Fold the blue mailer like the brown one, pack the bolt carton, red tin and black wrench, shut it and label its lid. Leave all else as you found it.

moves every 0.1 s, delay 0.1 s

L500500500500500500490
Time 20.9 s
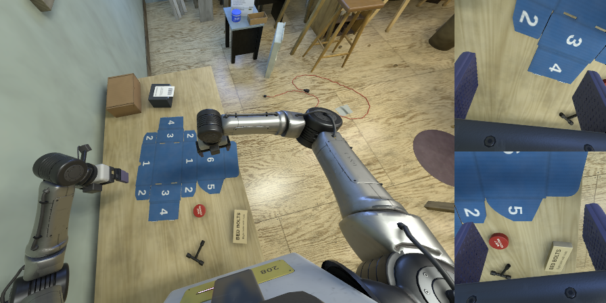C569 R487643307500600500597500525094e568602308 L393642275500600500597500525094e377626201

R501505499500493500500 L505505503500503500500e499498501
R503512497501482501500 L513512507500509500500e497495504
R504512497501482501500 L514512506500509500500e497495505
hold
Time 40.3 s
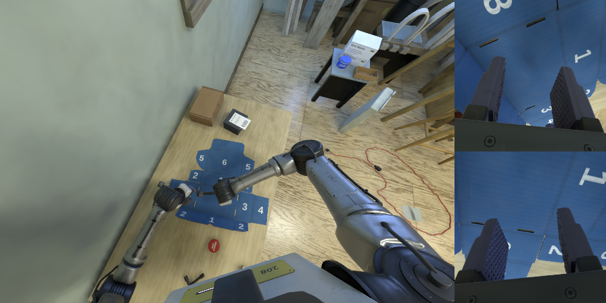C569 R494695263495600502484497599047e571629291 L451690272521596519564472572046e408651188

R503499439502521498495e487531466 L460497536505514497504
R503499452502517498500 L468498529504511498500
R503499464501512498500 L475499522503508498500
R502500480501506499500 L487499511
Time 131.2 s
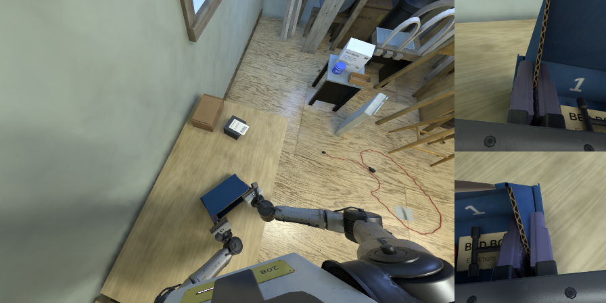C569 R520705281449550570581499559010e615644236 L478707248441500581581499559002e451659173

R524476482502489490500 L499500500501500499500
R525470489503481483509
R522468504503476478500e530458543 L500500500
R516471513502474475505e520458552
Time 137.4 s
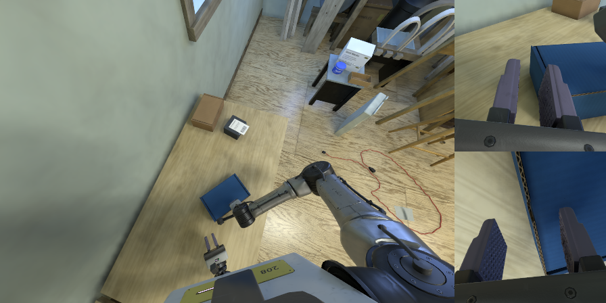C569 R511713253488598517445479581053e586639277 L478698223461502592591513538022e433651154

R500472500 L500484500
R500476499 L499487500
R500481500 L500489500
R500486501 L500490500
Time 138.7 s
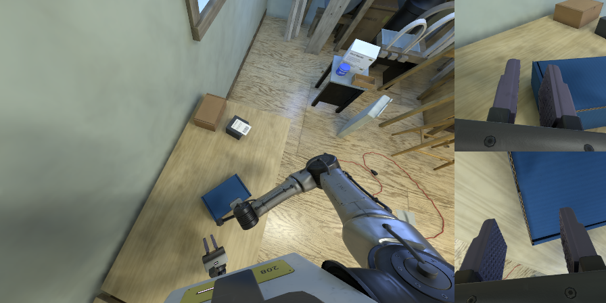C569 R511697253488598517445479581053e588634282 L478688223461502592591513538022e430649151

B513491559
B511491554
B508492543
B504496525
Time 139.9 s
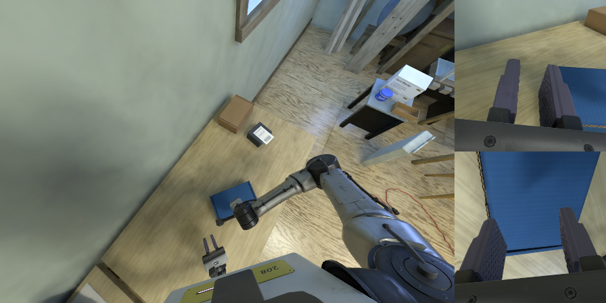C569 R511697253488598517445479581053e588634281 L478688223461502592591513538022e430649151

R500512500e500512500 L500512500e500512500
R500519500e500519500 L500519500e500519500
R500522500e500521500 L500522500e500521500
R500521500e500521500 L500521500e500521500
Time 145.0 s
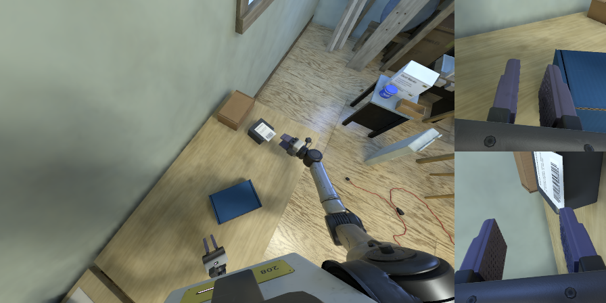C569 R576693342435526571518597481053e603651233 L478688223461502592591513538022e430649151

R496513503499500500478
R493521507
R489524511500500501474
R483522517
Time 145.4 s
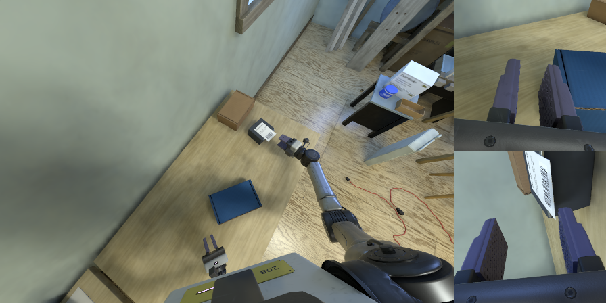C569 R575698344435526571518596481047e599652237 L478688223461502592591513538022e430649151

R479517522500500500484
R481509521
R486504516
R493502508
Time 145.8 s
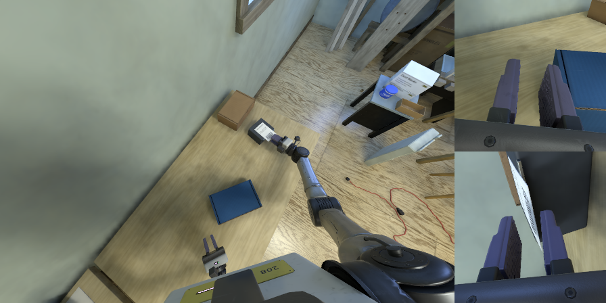C569 R567705352434525571517597481022e590653249 L478688223461502592591513538022e430649151

hold
hold
R501500499500500499478
hold
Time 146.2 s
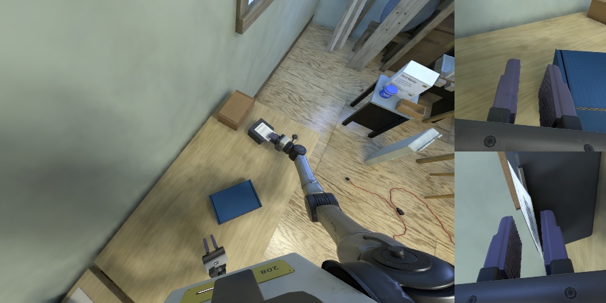C569 R565706354434526571517597481022e588652252 L478688223461502592591513538022e430649151

hold
hold
hold
hold
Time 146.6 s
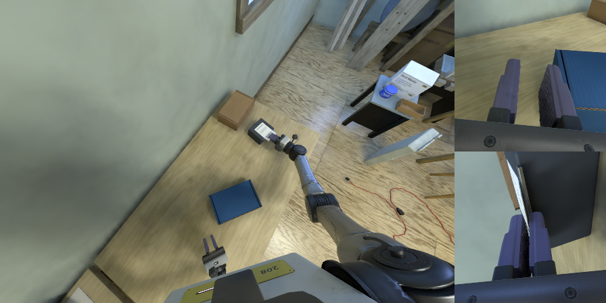C569 R565706354435526571518597481002e588652251 L478688223461502592591513538022e430649151

R500502500
hold
hold
R501498499 L502501506492506503500
R502492499 L505502512484511505503
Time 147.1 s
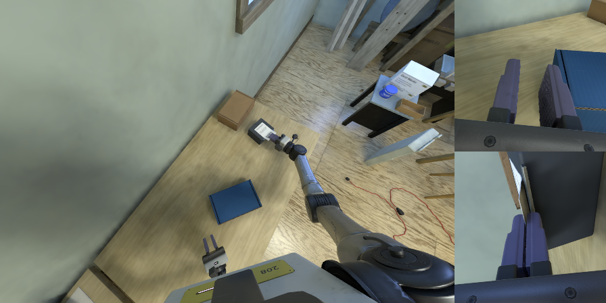C569 R565705354434525571517597482000e588652251 L478688223461502592591513538022e430649151

R503484497 L505503515480514507500
R506476495 L507504516479516507504
R506467494e527496481 L507504517477517508500
R501462493500499501500e530493482 L506504518476517509500
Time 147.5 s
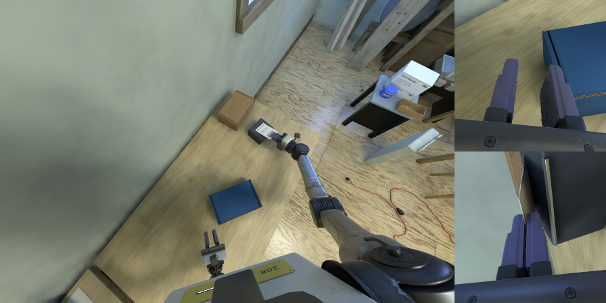C569 R566699353435526571518596481000e593653246 L480689229478525594595530514026e423647151

R490474478500492501500 L506504518475518509500e485501514
R477490458500484500500 L507504517475518508500e485504521
R467499443500478500500 L505504515475518508500e487506527
R463499435500474501500 L505504514475518508504e489508534
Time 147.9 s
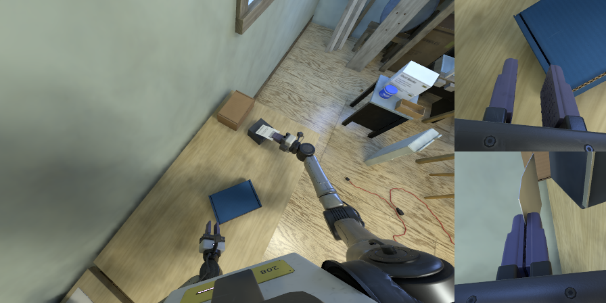C569 R562688343427527563520596482000e604650237 L483691237497556583589540477026e416647157

R463499433500473501500 L506504515475518509500e492510541
R464499433501473500500 L506503515475519509505
R464499432501472500500 L506502514475519508500
R464499432500472501500 L504503513475518508503
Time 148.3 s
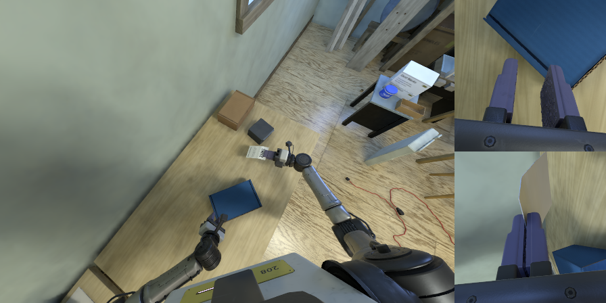C569 R546688315409526531525596491000e609649226 L485692244507582557572535441029e413651174

R464500431500472501500 L504503513476516508500
R466500433500473500500 L503502512478515507500
R469499437500475500500 L503500509481513506500
R473499445500478501500 L502500508484512506500
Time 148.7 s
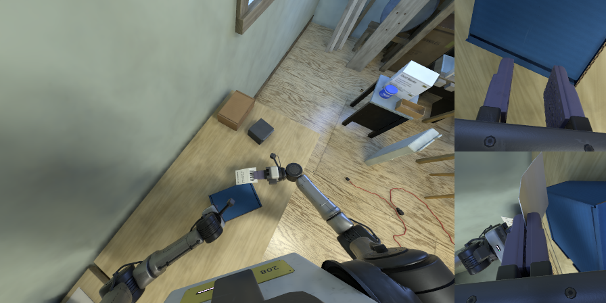C569 R531687286404526494526597501000e611648221 L487693249506597524551517416032e416655193

R478500456500482501500 L502500507486510505500
R484500467500486500500 L501500507488508504500
R491500482500492500500 L500500504493504502500
R498500494500497500500
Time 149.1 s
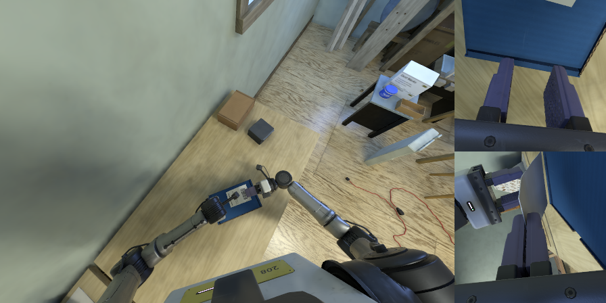C569 R522687268408525470524597508000e611648220 L488693252501600504538503407032e421655205

R500500499 L501500499500500500500
hold
hold
hold
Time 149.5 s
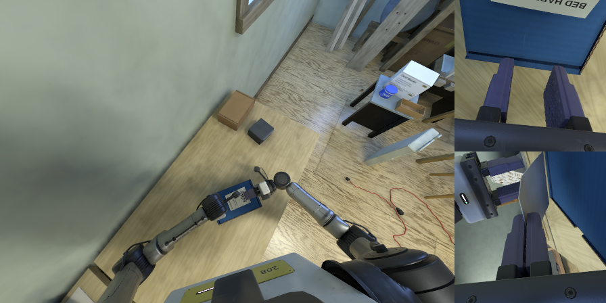C569 R520687265410526466524597509000e611648220 L488693253500600500535500406032e421655206

R500511501 L506505502
R501521501 L514509505
R502524501500500499500 L524513510
R503523501501500498500 L531516513
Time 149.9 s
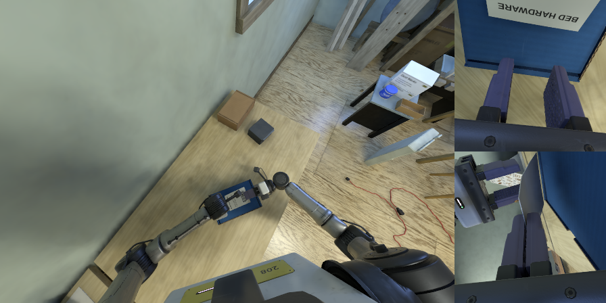C569 R521691265410526466524597509000e609649221 L491695254500600500535500406032e424656207

R505520501501500498500 L532519512
R505516502501500498500 L526519510
R503509501 L516517506
R501503501500500499513 L507514503
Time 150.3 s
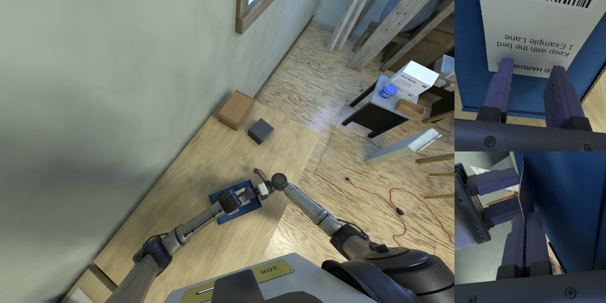C569 R522700266410528466526596510000e606651222 L503703258500600500535500406032e436658212

R500500500 L502508500
L500505499500500500503
hold
R502499501
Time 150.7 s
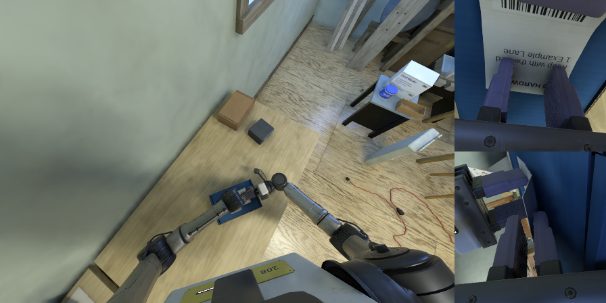C569 R522701266410529466527596510013e606651222 L505706259500600501536501407032e438658213

R508498503500500501500
R517497506499500502500 L501504499
R530494511498500504500 L505499501
R541492516498500505500 L510494503
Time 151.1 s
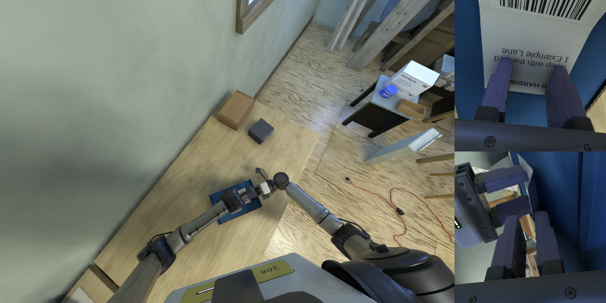C569 R526700267410527466526596509013e608650222 L505706259500600501536501407035e438658213

R548491518498500506500 L518494507
R546491518498500507500 L520498508
R536492514498500505500 L515505506
R525495510499500503500 L508509503
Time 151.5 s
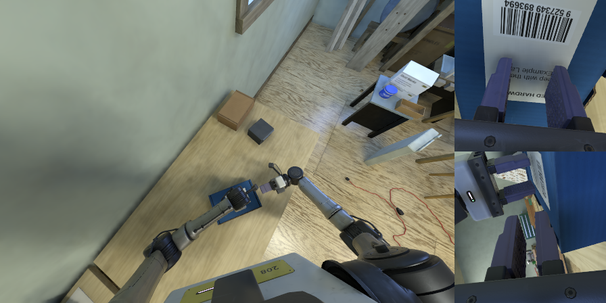C569 R544696274408518465517598506013e614646225 L511704262500600500535500406035e444658216

R512498504 L503507501
L502504501
R501500500 L506499502
L511494504
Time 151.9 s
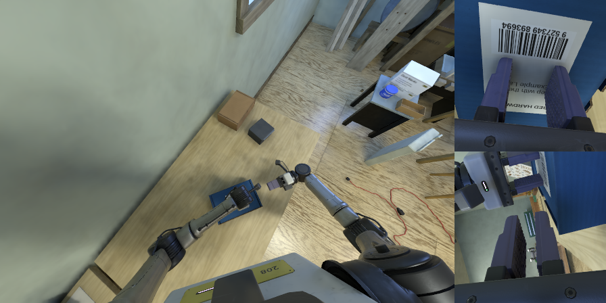C569 R551695277408515465514599506013e616645227 L514706262499600501536501407035e446658217

L518495507
L520499508
L515505506
R500500500 L508508503
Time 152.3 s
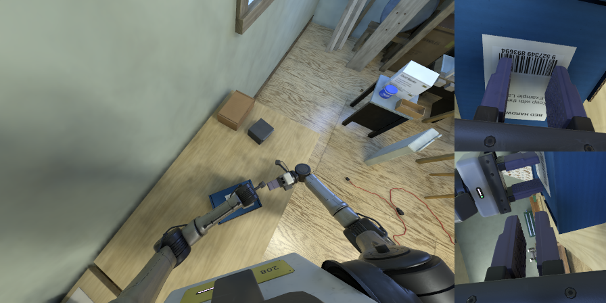C569 R551695277408516465515599506013e616644227 L520704265500600500535500407035e452657219

L503507501
hold
hold
hold
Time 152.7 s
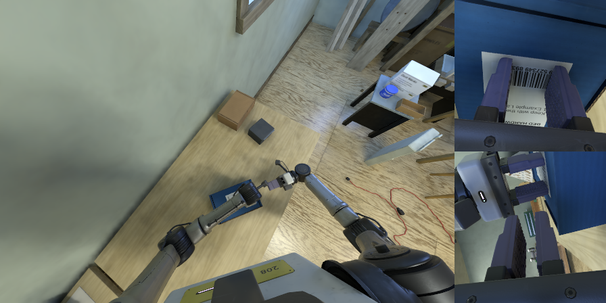C569 R551695277408515465514599505013e616645227 L522706266499600501536501407035e455656220

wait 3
R502499501
hold
hold
R502500500
hold
R502499501500500500511 L501502500
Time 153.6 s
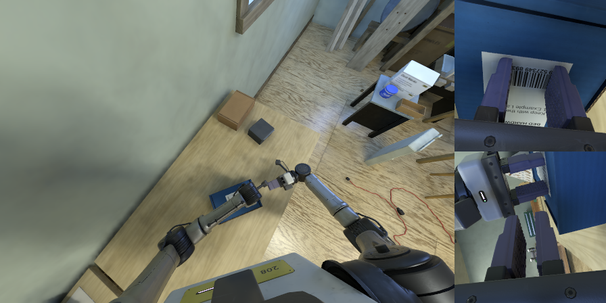C569 R551695277408515465514599505013e616644227 L522706266499600501536501407035e455656220

R503496502 L501486500
R505492502500500500523 L501469500499500499514
R505490502 L500462500
R505490502500500500523 L499466499500500500528
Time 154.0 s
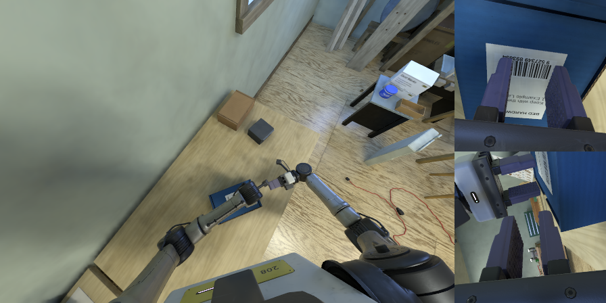C569 R553693277408516465515599505024e617644227 L522699266500600500536500407035e454656221

R505491502 L499472500
R505491502500500500517 L500478500499500500538
R505491502 L501483500
R505491502500500500514 L501485500500500500526
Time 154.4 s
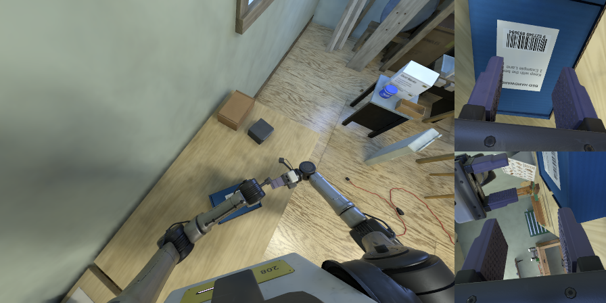C569 R555689278408516465515599505056e620642226 L522687266500600500536500407054e454656223

R506491502 L500488500
R505492502 L500491501
R503495501
L500499500
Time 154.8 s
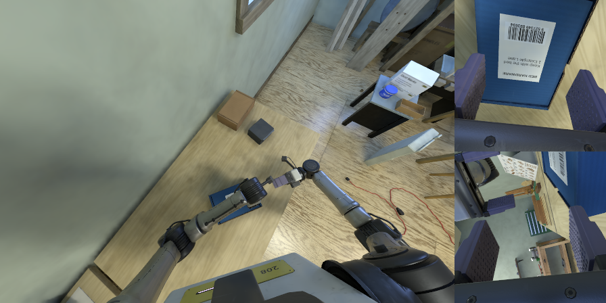C569 R557685279408516465515599505070e623640226 L522681266500600500536500407080e455655224

hold
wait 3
R499500500
R499501500
R499501500
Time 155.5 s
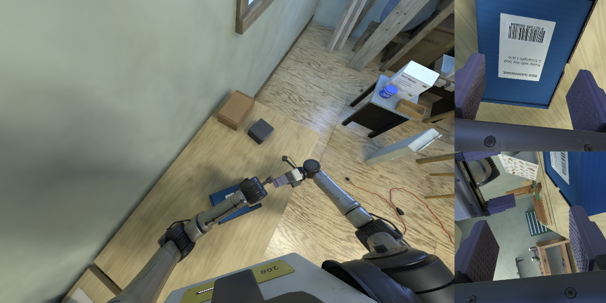C569 R557685279408516465515599505070e623640226 L522681266500600500536500407080e455655224

hold
hold
hold
hold
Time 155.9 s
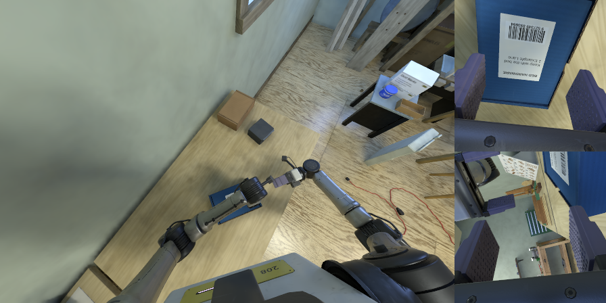C569 R557685279408516465515599505070e623640226 L522681266500600500536500407080e455655224

hold
hold
hold
hold
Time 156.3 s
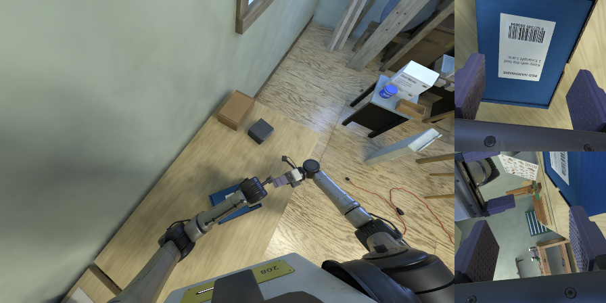C569 R557685279408516465515599505070e623640226 L522681266500600500536500407080e455655224

done
